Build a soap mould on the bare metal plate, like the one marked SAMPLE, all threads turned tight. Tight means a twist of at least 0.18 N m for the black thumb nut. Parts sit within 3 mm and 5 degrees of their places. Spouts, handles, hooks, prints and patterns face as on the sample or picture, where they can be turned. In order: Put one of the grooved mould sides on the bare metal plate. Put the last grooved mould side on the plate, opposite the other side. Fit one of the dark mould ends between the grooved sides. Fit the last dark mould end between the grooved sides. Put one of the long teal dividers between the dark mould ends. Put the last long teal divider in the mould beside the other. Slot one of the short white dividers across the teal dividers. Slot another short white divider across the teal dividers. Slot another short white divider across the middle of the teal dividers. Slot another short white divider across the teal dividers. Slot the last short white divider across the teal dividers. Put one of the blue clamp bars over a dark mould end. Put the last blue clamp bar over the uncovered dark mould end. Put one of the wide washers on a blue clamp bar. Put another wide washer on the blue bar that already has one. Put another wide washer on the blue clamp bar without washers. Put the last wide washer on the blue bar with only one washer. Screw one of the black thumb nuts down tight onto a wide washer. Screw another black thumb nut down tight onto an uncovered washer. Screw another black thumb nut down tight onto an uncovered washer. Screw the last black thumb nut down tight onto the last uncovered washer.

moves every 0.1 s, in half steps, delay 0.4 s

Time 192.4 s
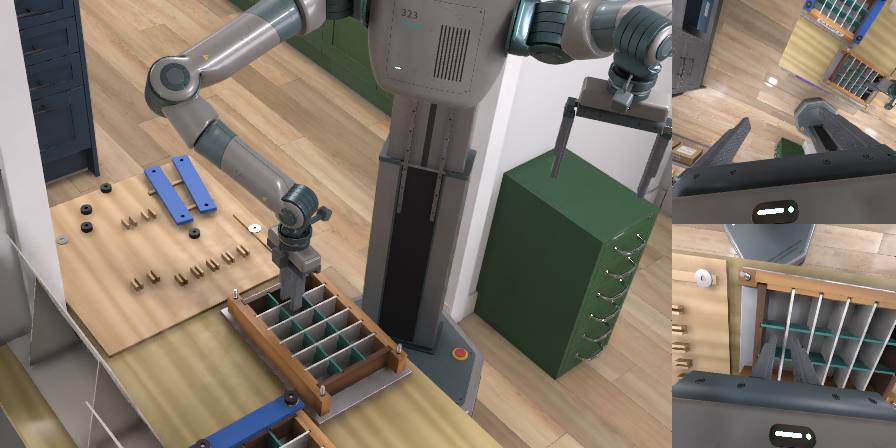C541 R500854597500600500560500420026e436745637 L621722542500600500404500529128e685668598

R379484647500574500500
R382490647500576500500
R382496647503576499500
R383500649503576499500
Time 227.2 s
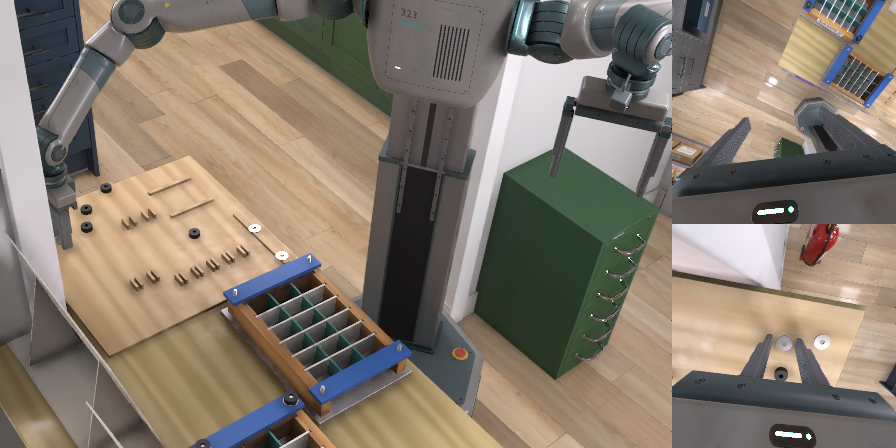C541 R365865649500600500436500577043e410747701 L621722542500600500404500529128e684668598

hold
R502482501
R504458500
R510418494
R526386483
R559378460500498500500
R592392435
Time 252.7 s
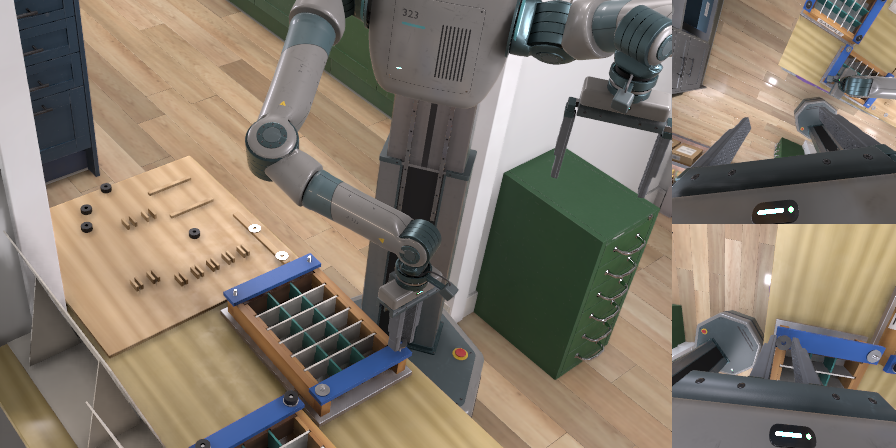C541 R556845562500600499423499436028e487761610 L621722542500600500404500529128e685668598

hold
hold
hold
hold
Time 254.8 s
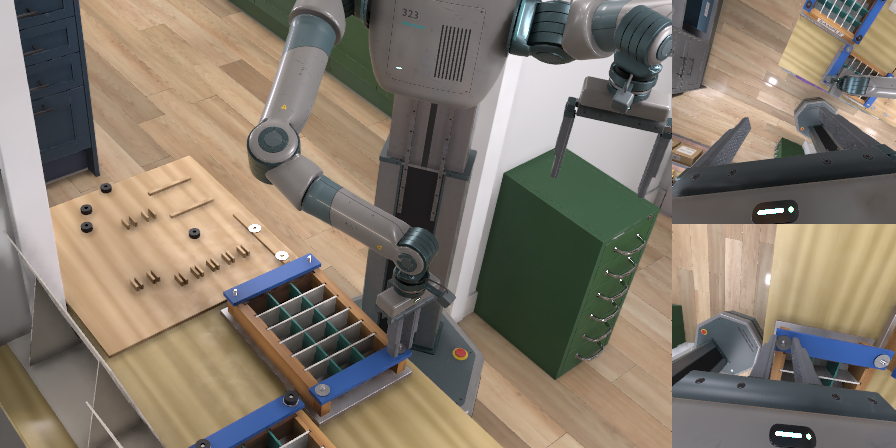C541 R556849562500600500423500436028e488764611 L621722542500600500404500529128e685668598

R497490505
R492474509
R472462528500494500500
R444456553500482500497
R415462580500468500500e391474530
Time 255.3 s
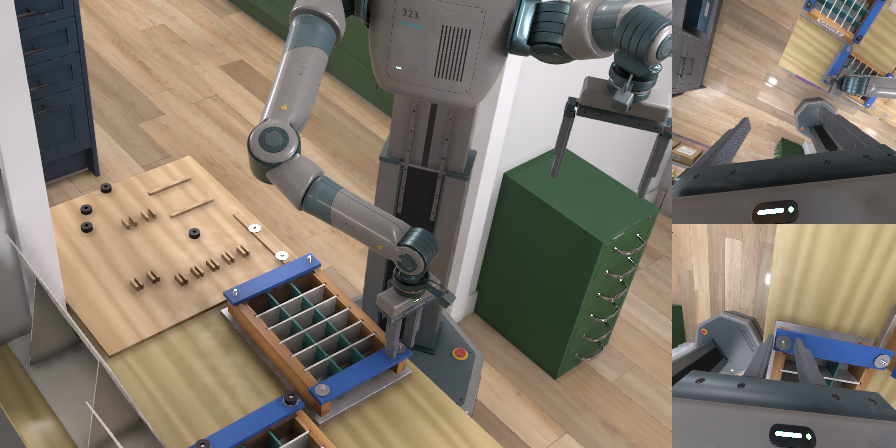C541 R556849562500600500423500436038e488764611 L621722542500600500404500529128e685668598

R392472604500456500500e369472545
R378480617503448499500
R371486625503442499500
R370488626503440499500
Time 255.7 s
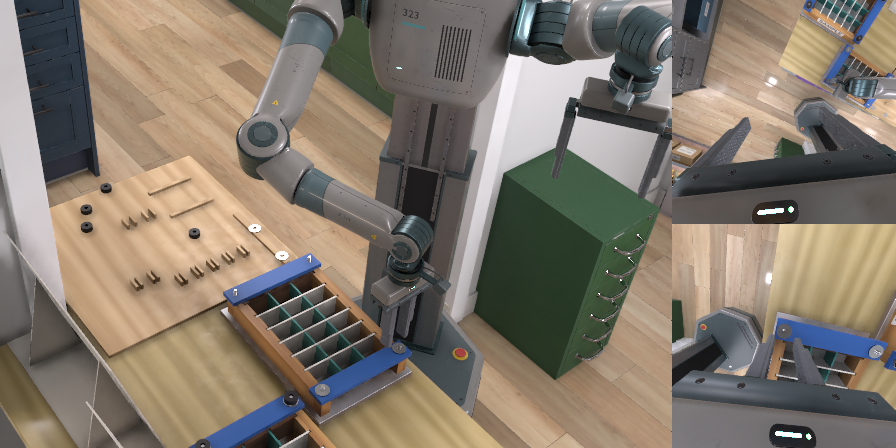C541 R552844566500600499426500432035e483762612 L622722542500600500404500529128e685668598

R372488627502440501500
R372488627502440501500
R370490626502440501500e378460605
R369490628502440501500e381454616
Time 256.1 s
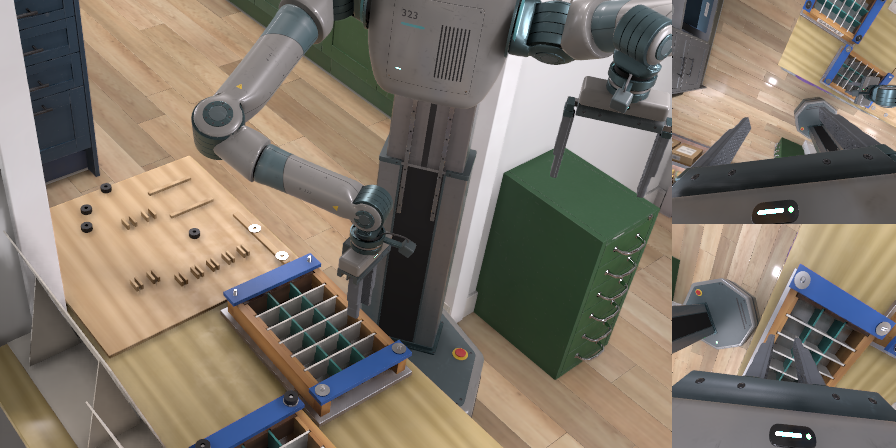C541 R533841584500600499448500415035e461757620 L621722542500600500404500529128e685668598

R373492630502442501500
R376494632502442501500
R380496634503442499500
R385500637502442501500
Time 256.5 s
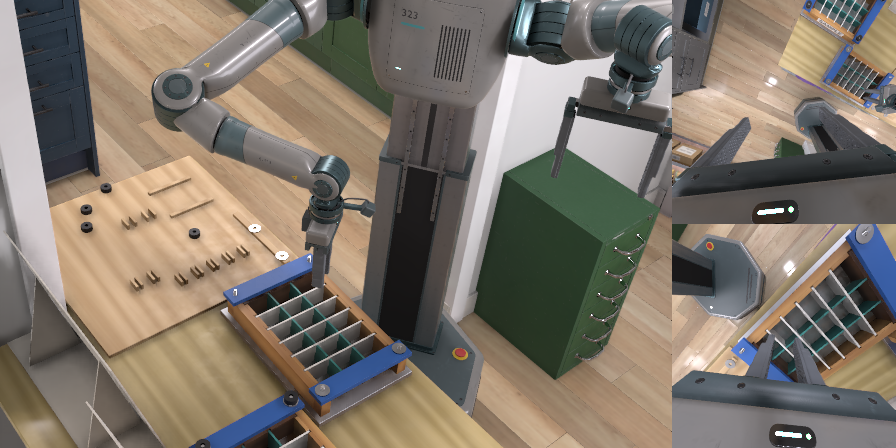C541 R513839603500600499478499402035e439753636 L621722542500600500404500529128e685668598

R393504644502442501500
R409516651502440501500
R431528657502440501500
R456546654502442501500
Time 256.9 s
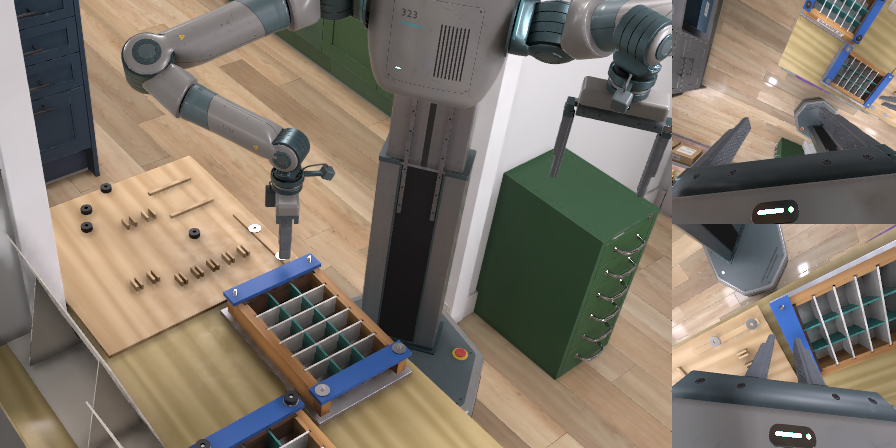C541 R493838624500600500510500401035e422746657 L621722542500600500404500529128e685668598

R481562646500444500500e486508598
R496570620500454500500
R504570583500468500500
R504554546
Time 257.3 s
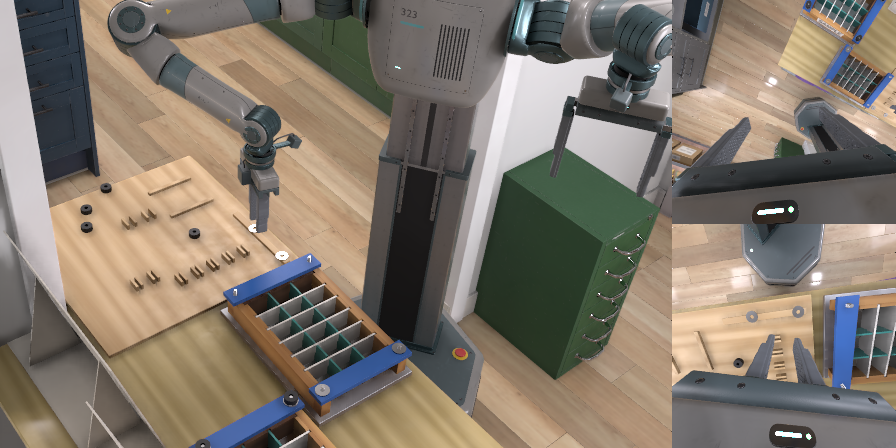C541 R478841647500600500542500409035e411742684 L621722542500600500404500529128e685668598

R502534520
hold
hold
hold
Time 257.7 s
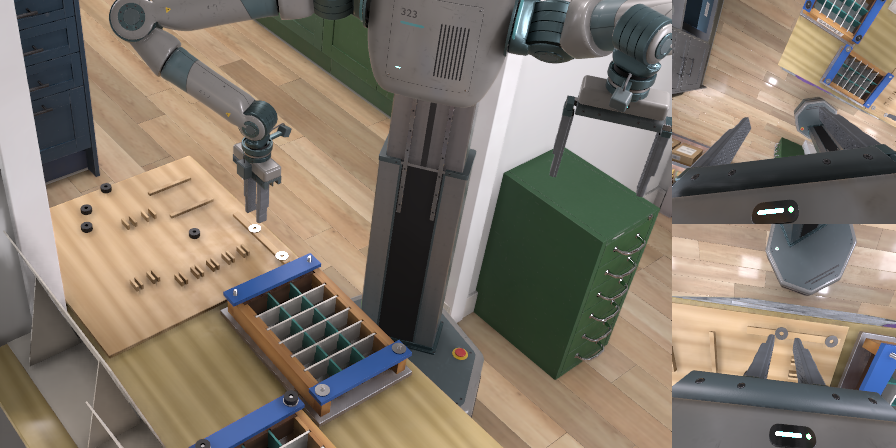C541 R477852665500600500562500422035e410744697 L621722542500600500404500529128e684668598

hold
hold
R502498501
R503498499
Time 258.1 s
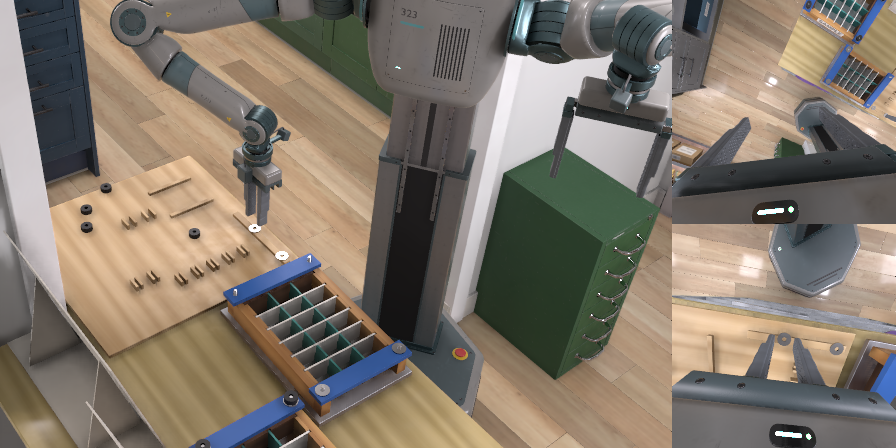C541 R477855666500600500564500423035e410746697 L621722542500600500404500529128e684668598

hold
hold
hold
R502500501
hold
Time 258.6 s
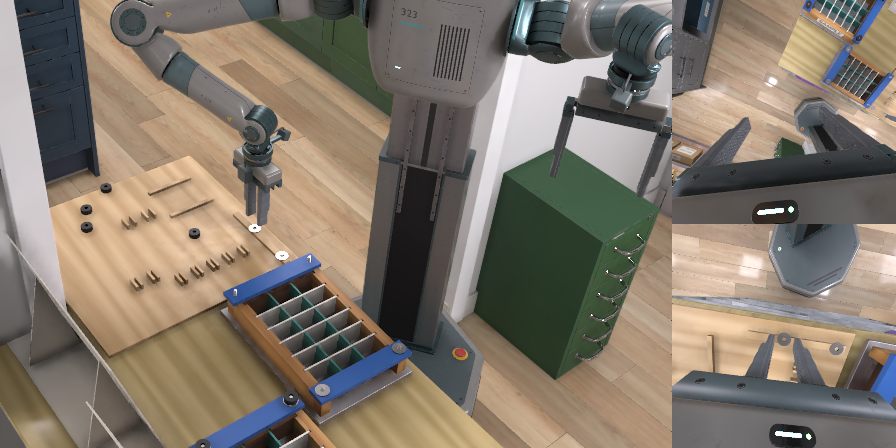C541 R477855666500600500564500423035e410746697 L621722542500600500404500529128e684668598

hold
R503508502
R502518504
R502530504
R501534503
R501532503
R501524503
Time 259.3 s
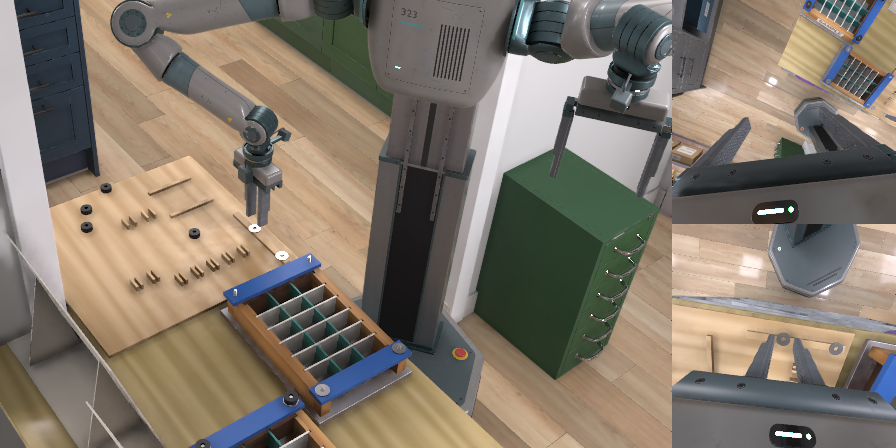C541 R477856666500600500563500423035e410746696 L621722542500600500404500529128e684668598

R502516501
hold
hold
hold
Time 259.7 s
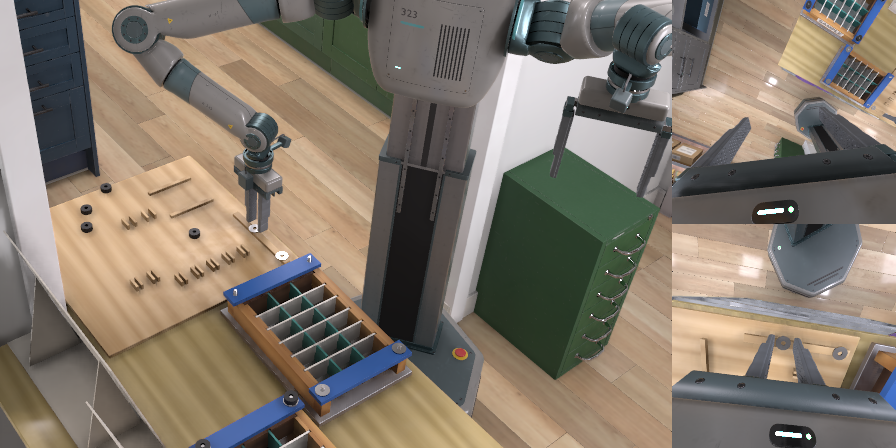C541 R478861666500600500564500423035e411749695 L621722542500600500404500529128e684668598

R501500503500500500465
hold
hold
hold
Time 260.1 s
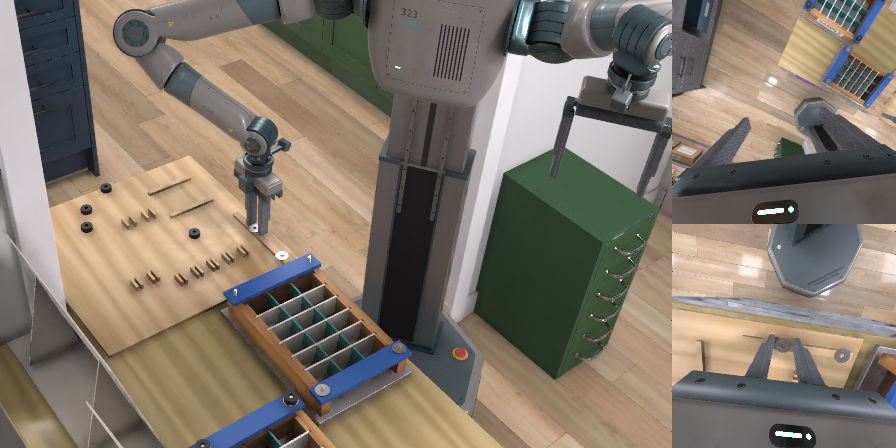C541 R478863666500600500564500423035e411750694 L621722542500600500404500529128e684668598

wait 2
R501484503
R500466500
R499430495
R493402484
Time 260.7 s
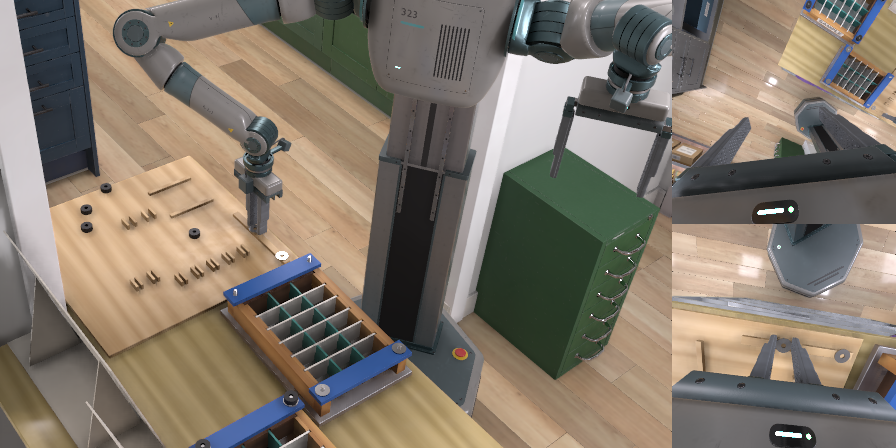C541 R478863666500600500564500423028e411750694 L621722542500600500404500529128e684668598

R480390454
R472398420
R491426387e500456431
R521454369
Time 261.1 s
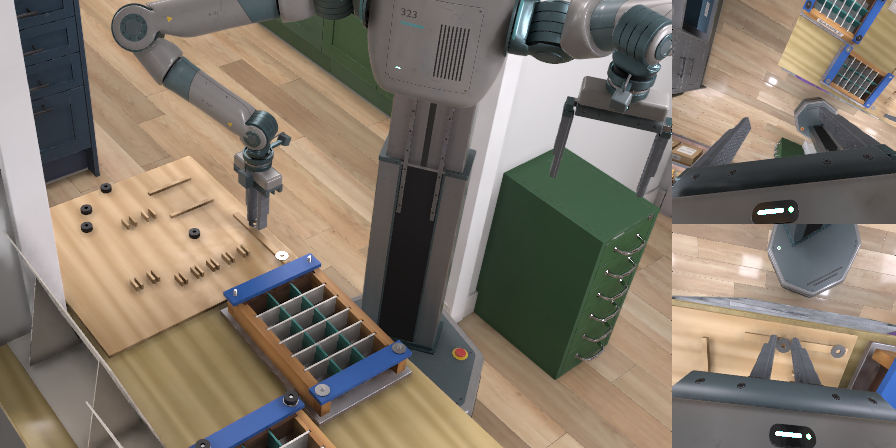C541 R477857666500600500563500423028e411748696 L621722542500600500404500529128e684668598

R571478375
R609490390
R638498408
R648502423
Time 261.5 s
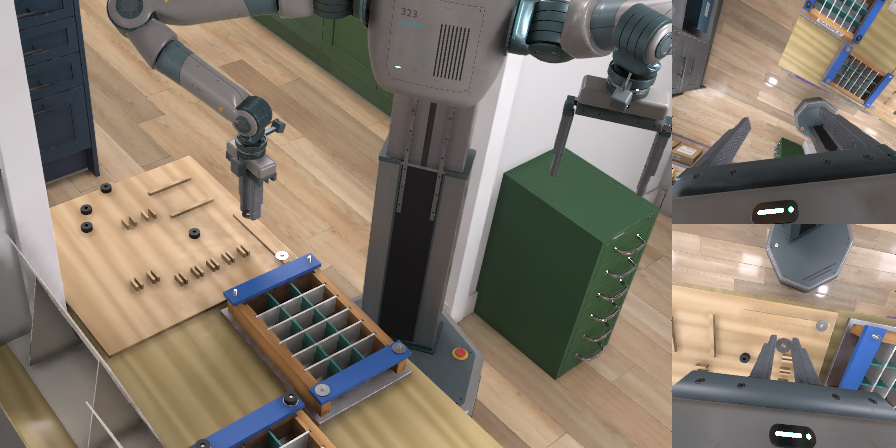C541 R475842653500600500563500423028e409739696 L621721543500600500404500529128e684668598

R638508436497500498500
R619512448e581540378
R585518463
R553522480500498500500
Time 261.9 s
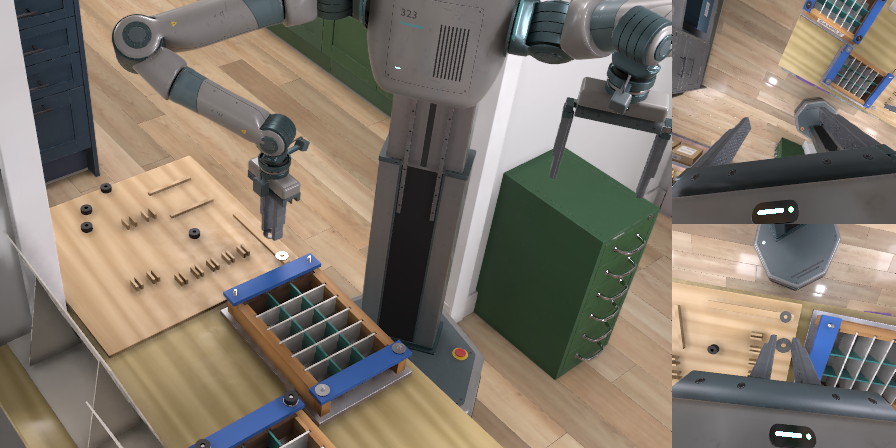C541 R491840635500600501564501423027e416742669 L621722542500600500404500529128e684668598

R526518492
hold
R502502501
hold
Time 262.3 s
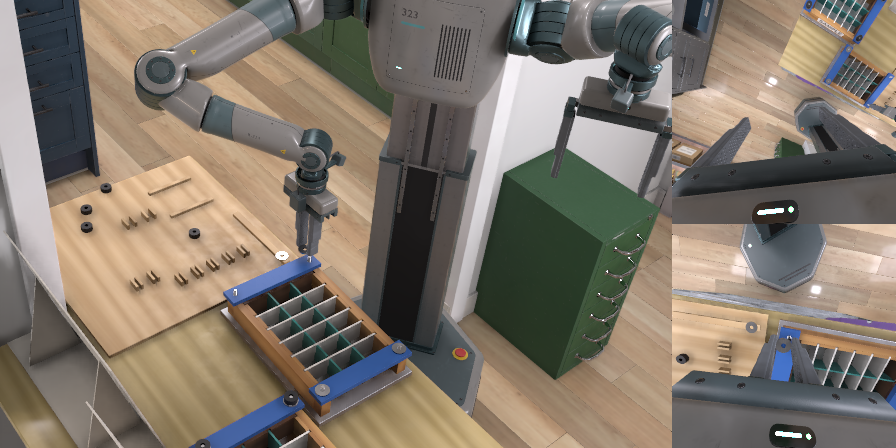C541 R509842627500600500564500423027e429749647 L621722542500600500404500529128e685668598

hold
hold
hold
hold
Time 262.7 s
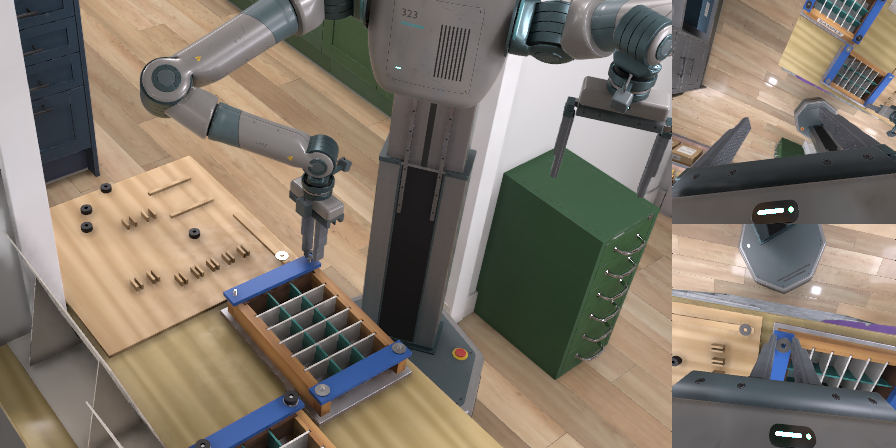C541 R511844626500600500564500423027e432752644 L621722542500600500404500529128e685668598

R498498503
hold
R498500503
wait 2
R499500502499502497500
R499500502
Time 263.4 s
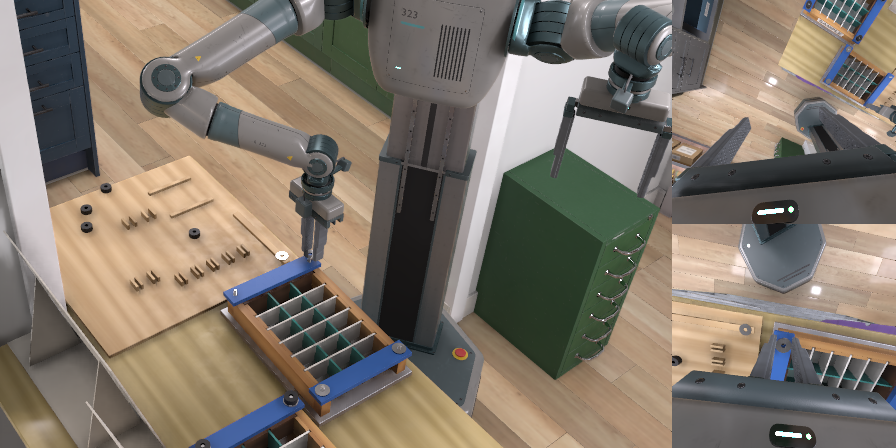C541 R511844626500600500564500423027e432751644 L621722542500600500404500529128e685668598

R499502502
R498504503502500501500
R500506504
R501508503
R501508503
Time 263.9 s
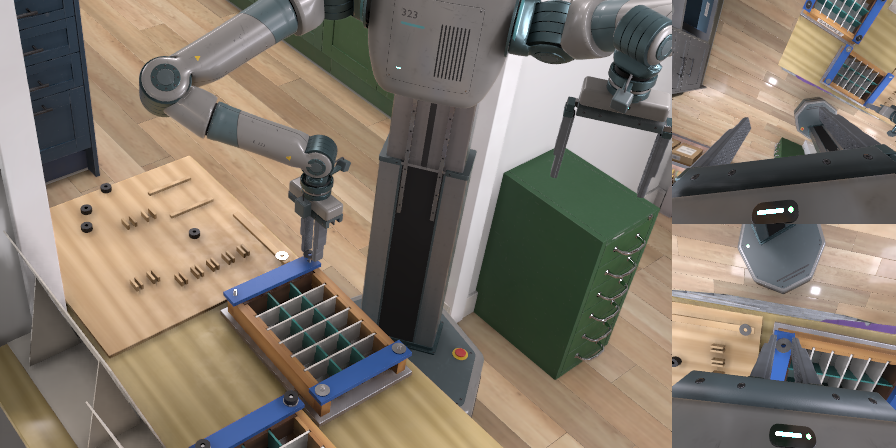C541 R510845626501600500564500423027e431752645 L621722542500600500404500529128e685668598

R499506502
hold
hold
R499500502
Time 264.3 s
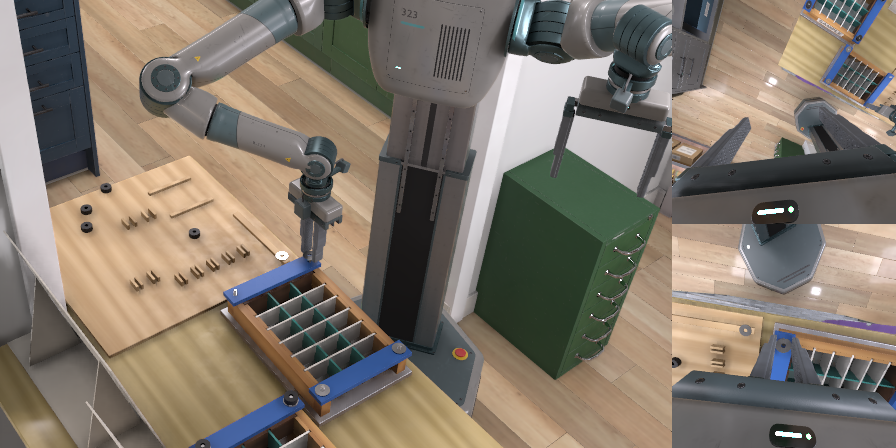C541 R510846626500600501564500423027e432752644 L621722542500600500404500529128e685668598

hold
hold
R499506502
R499510502
R499514502
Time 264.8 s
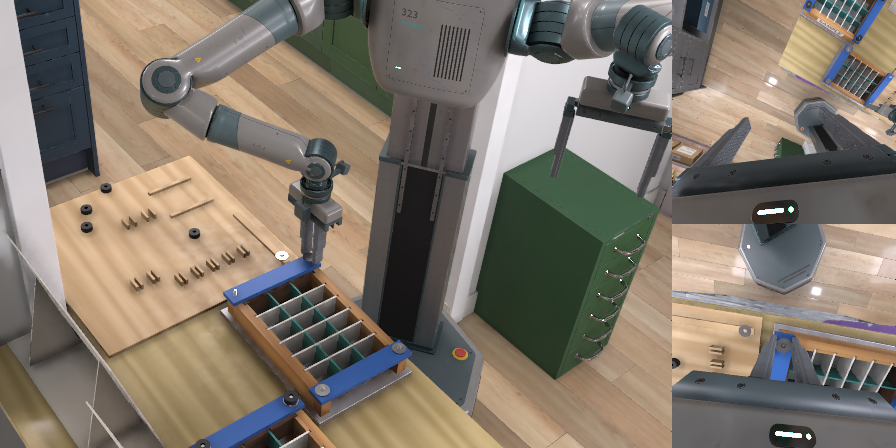C541 R510847626500600501564500423027e432753644 L621722542500600500404500529128e685668598

R499512502
R499508502
hold
hold
R499502502500500500511
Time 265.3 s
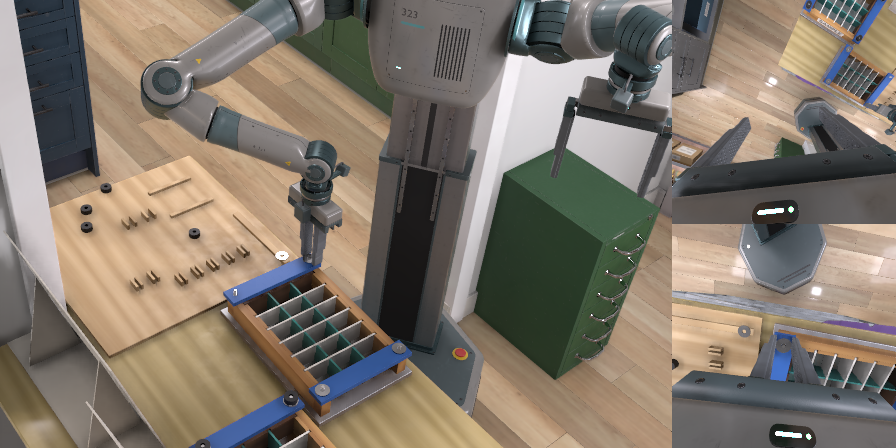C541 R510848626500600501564501423027e432754645 L621722542500600500404500529128e685668598

hold
R501502503
hold
R500498504
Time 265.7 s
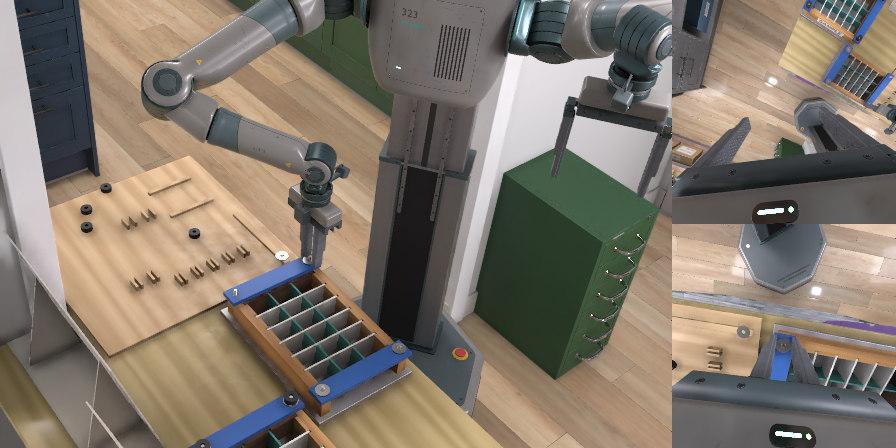C541 R510849626500600501564500423027e432754645 L621722542500600500404500529128e685668598

R497482505
R495466509500504500497
R484456516500520500500
R475460527500542500500
R466472536500566500500
R460484542500582500500
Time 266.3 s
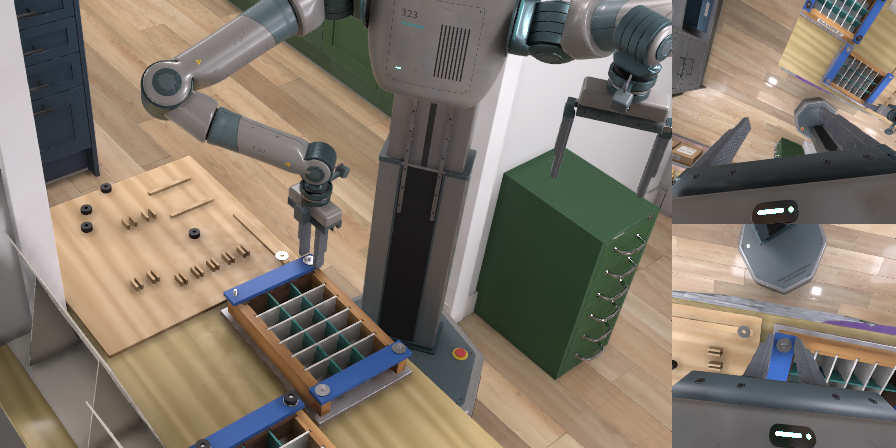C541 R510848626500600501564500423038e432754645 L621722542500600500404500529128e685668598

R457492542500592500500
R457498542500596500500
R458502541500598500500e468512572
R461508540500598500500
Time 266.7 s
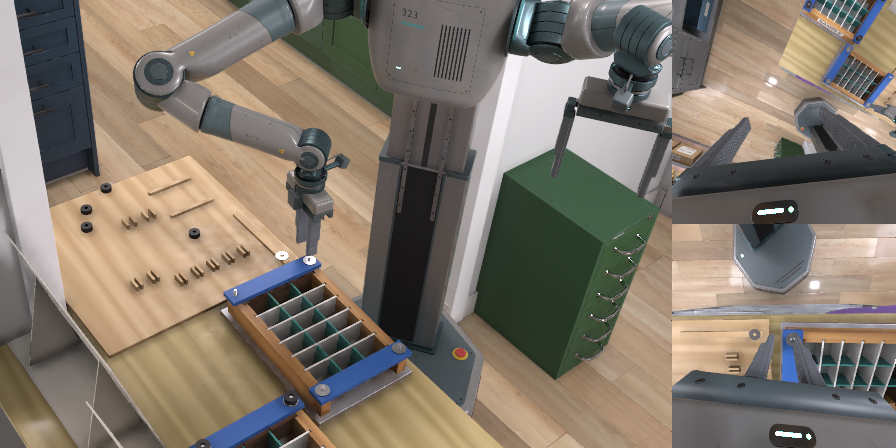C541 R506842630501600501544500410035e428752650 L621722542500600500404500529128e685668598

R466520536500598500500
R472532530500598500500
R478544522502598501500
R487550515500592500500
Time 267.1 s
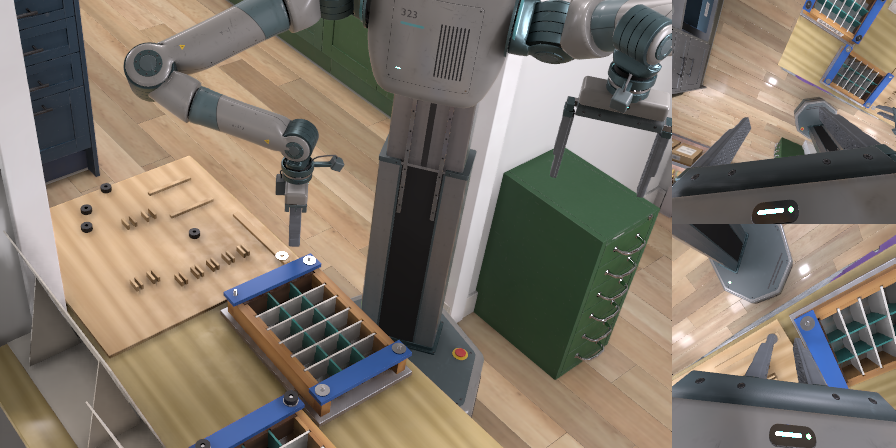C541 R500842636501600500493500400035e422754662 L621722542500600500404500529128e685668598

R492554509500572500500
R497552505500546500500
R499536502
R501520503
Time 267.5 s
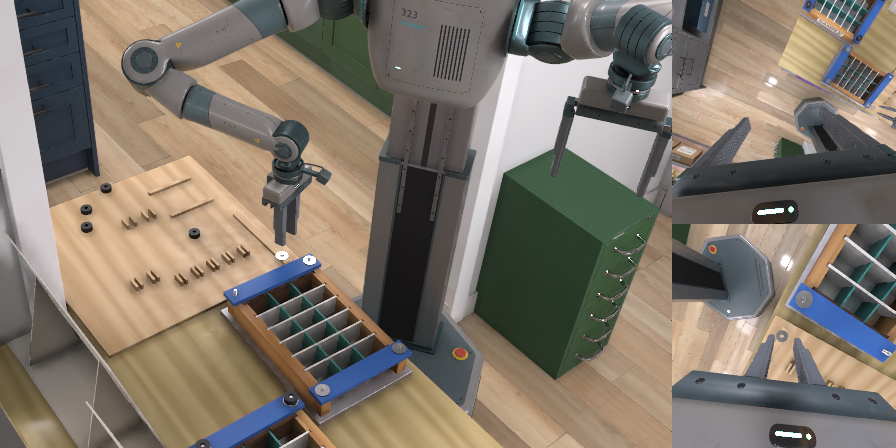C541 R495847640501600500443501418035e419758672 L621722542500600500404500529128e685668598

hold
hold
hold
hold
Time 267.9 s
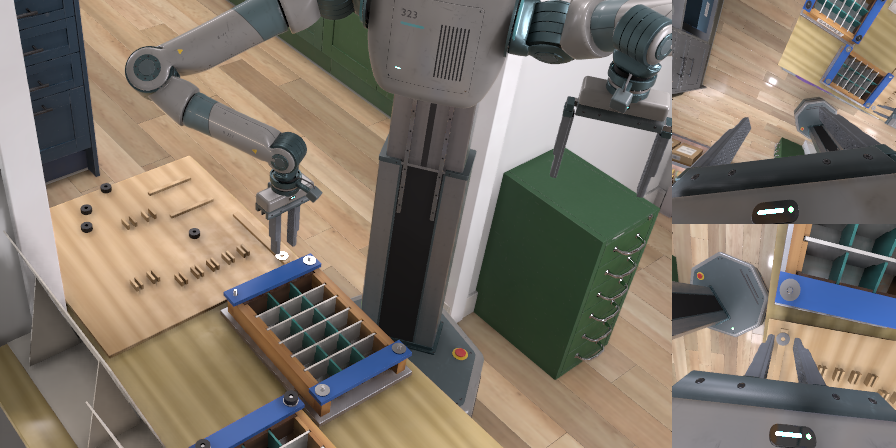C541 R494855641501600500423501436035e420764676 L621722542500600500404500529128e685668598

hold
hold
R502498501
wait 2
R502508501
R502520501
R502530504
R501534503
R501530503499500502500e508512493
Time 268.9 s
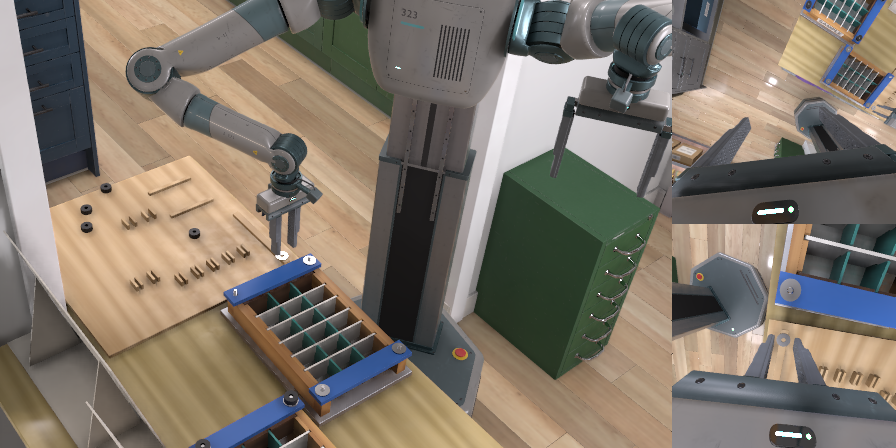C541 R495855641501600500423501436035e420765676 L621722542500600500404500529128e685668598

R501526503
hold
R501508503
hold
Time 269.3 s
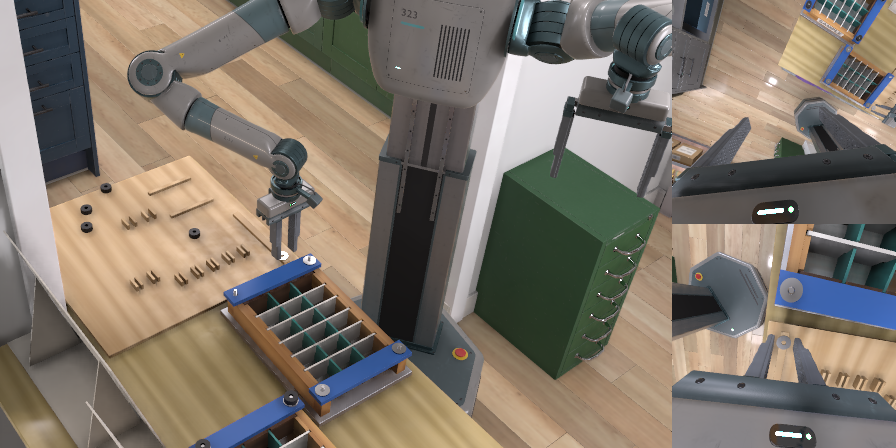C541 R495859641501600500423501436035e421767676 L621722542500600500404500529128e685668598

hold
hold
R500500500500500500464
hold
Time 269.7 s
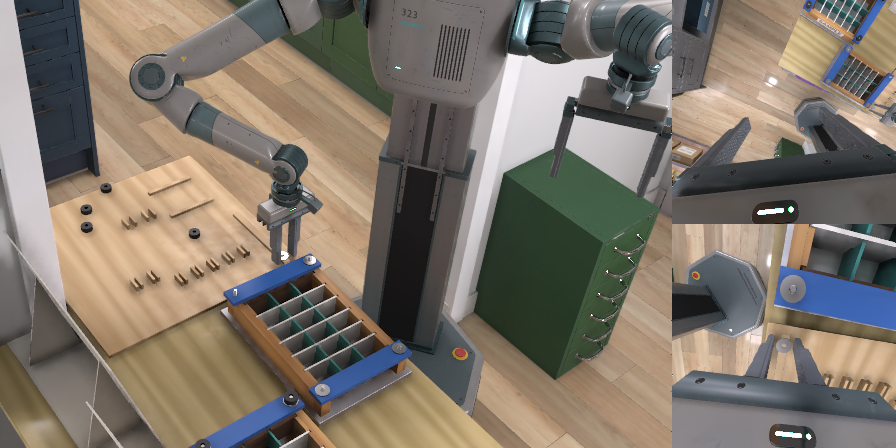C541 R495862641500600500423500436035e422768676 L621722542500600500404500529128e685668598

hold
hold
hold
hold
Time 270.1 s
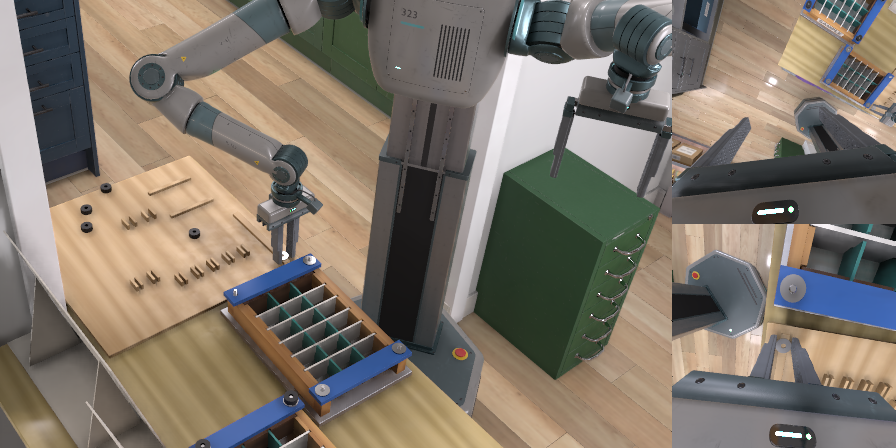C541 R495863641500600500423500436027e422768676 L621722542500600500404500529128e685668598

R501482503
R499462502
R496426495
R491400483
R473392450
R456402415e481426469
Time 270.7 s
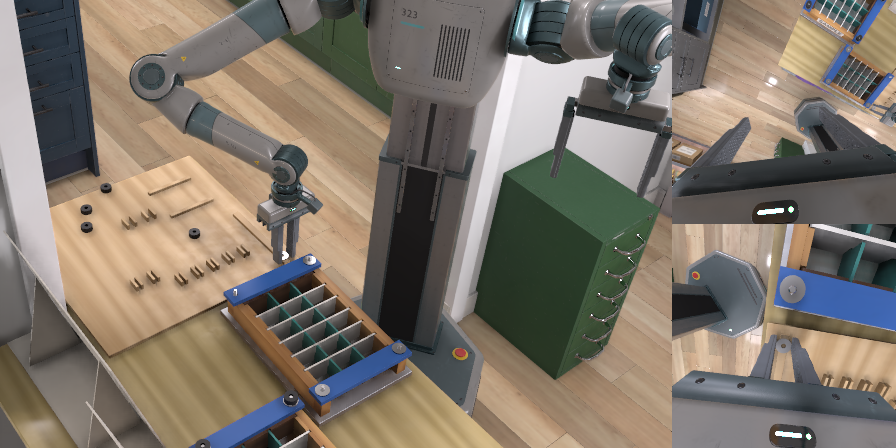C541 R495862641500600500423500436027e422768676 L621722542500600500404500529128e685668598

R439430380
R430456361
R425478349
R425490349
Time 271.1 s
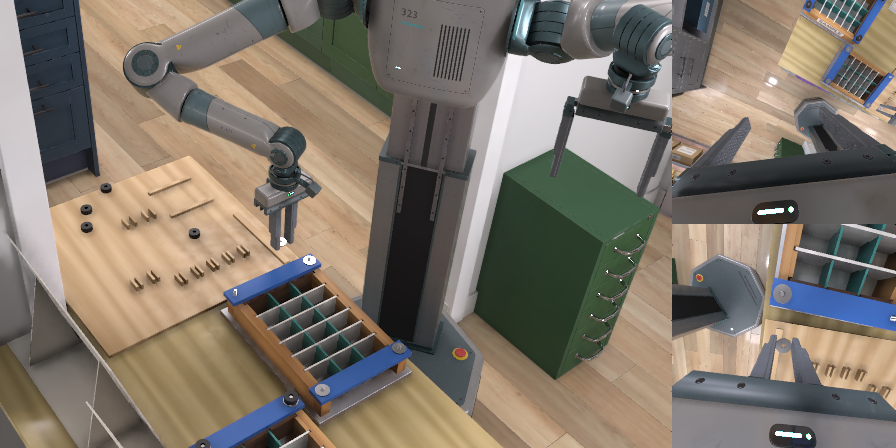C541 R493847637500600500423500436027e419762675 L621722542500600500404500529128e685668598

R429500363496500502500
R438510382e522494450
R457520418
R473524450498502499500
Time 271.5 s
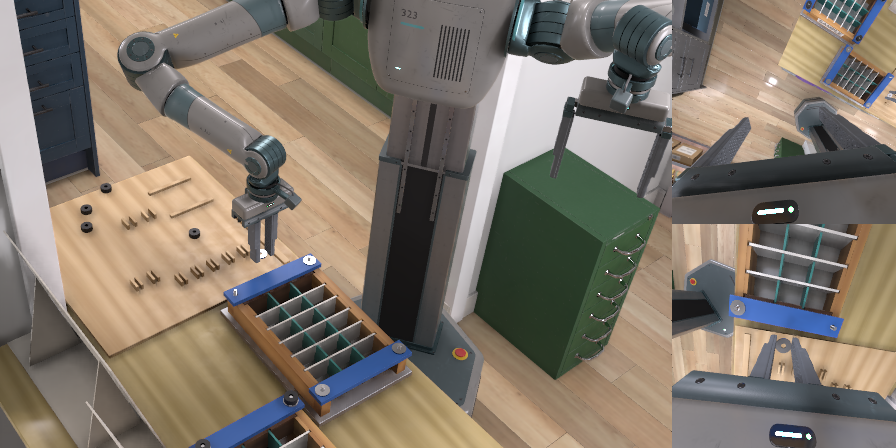C541 R482841615501600501423501436027e418753669 L621722542500600500404500529128e684668598

R488520477
hold
R500502500500500500500
hold
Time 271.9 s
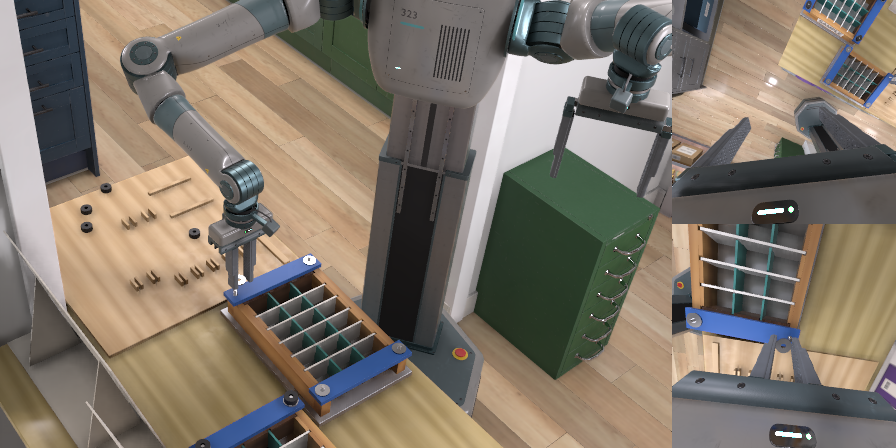C541 R472842597500600500423500436027e421751661 L621722542500600500404500529128e685668598

R501498503
hold
R499500502499500502500
R500500500498500503500
R502502501
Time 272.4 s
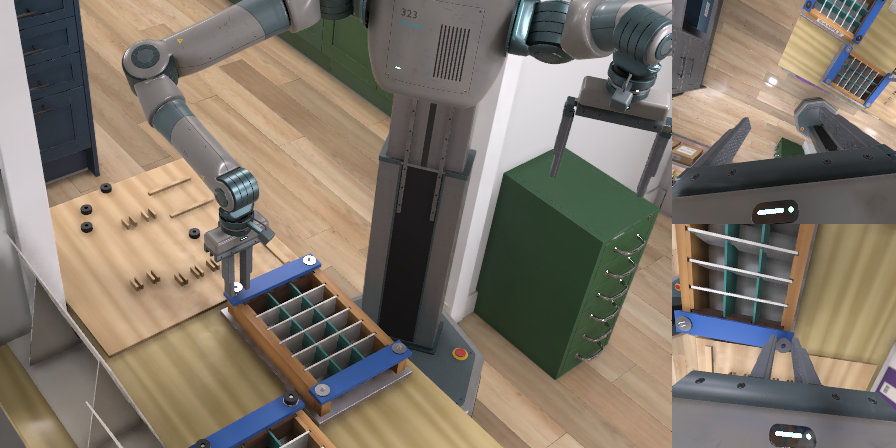C541 R471844595501600500423501436027e422752660 L621722542500600500404500529128e685668598

R501504503500498500500
R501506503
R501508503
R501508503
R501506503
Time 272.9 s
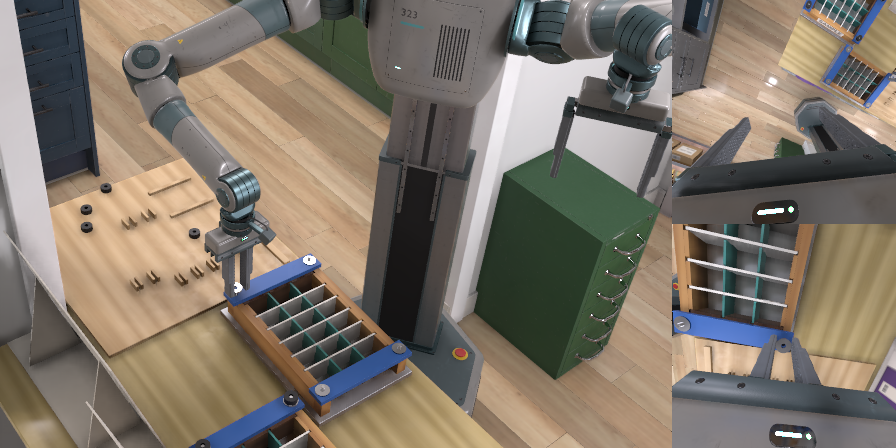C541 R471845594500600499423499436027e422752660 L621722542500600500404500529128e685668598

R501504503
hold
hold
hold
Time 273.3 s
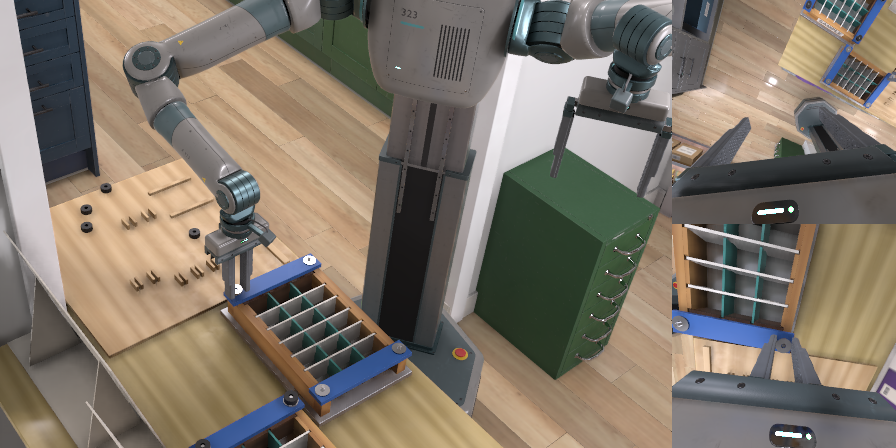C541 R471846595500600500423500436027e423753660 L621722542500600500404500529128e685668598

R501506503
R501510503
R501514503
R499512502
R499508502
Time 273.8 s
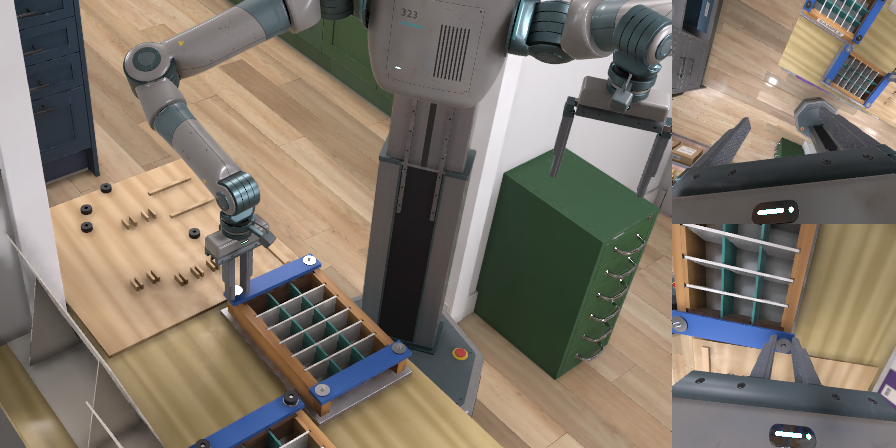C541 R471847595500600500423500436027e423753660 L621722542500600500404500529128e685668598

hold
hold
hold
hold
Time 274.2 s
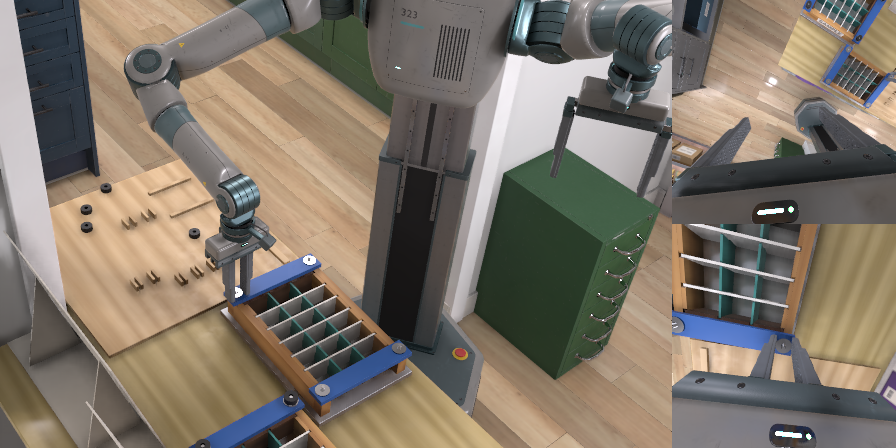C541 R472848595500600500423500436027e423754660 L621722542500600500404500529128e685668598

R499498502
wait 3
R501500503500500500511
hold
hold
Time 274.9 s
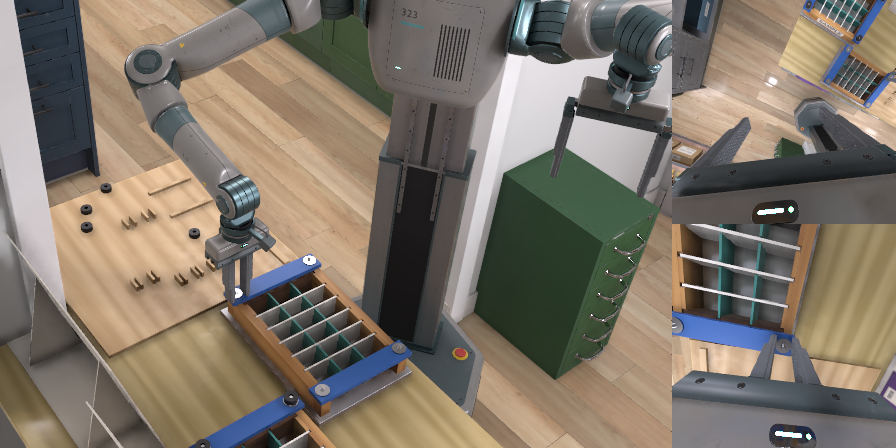C541 R471849595500600500423500436027e423754660 L621722542500600500404500529128e685668598

hold
R500492504
R495478509
R479464520
R447454544
R415454572
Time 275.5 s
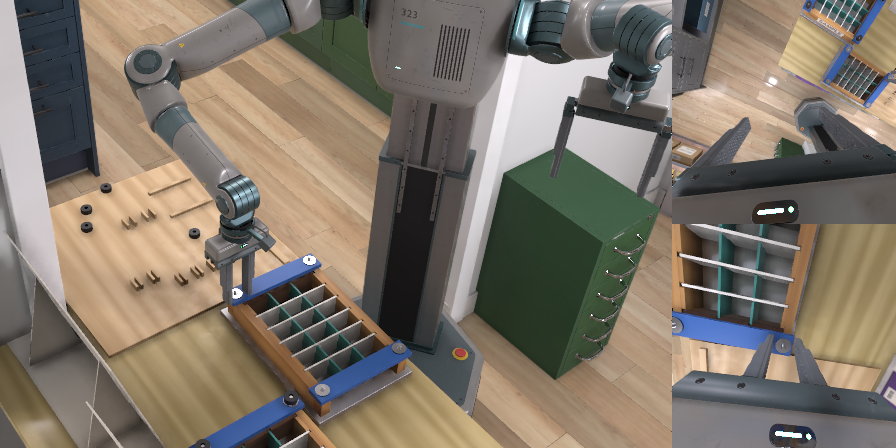C541 R471849595500600500423500436038e423754660 L621722542500600500404500529128e685668598

R386462596
R372472611
R364482618
R362488621e463446642
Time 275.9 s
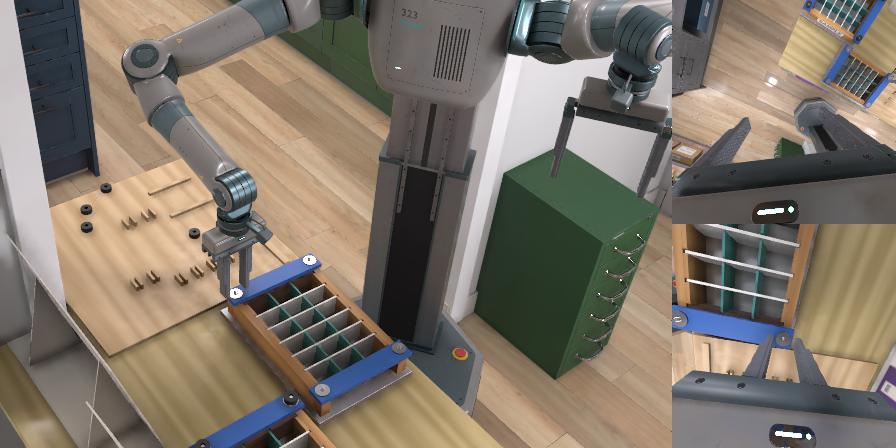C541 R469845597500600500423500436038e421752663 L621722542500600500404500529128e685668598

R360490620
R361494619
R361498619
R360504620
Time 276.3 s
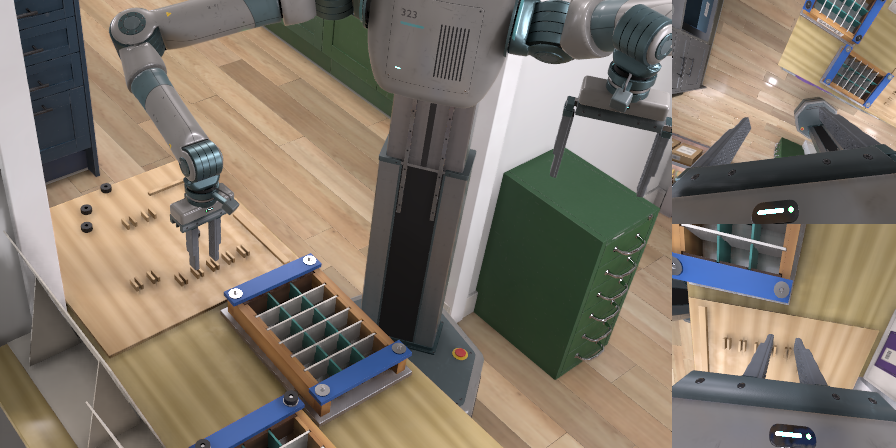C541 R452840610500600500423500436038e412745684 L621722542500600500404500529128e685668598

R360508620
R362512621
R363518620
R364524618
